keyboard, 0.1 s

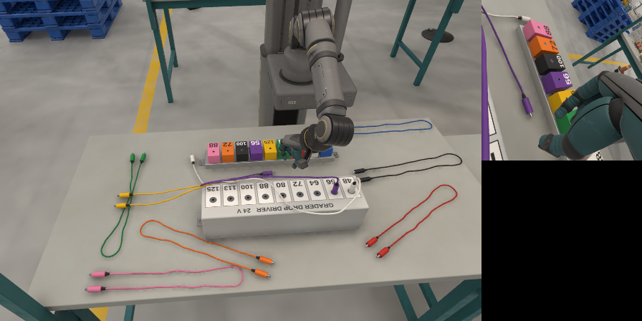R 128 625 600, 3 100 6, -59 -3 81, 14, tips 12 21 105, 13 58 105, 6 37 62. Base. Camera 748, -1 72 69, 100 1 0

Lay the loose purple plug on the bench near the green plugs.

> a7 f4 w10 e4 j1 x1
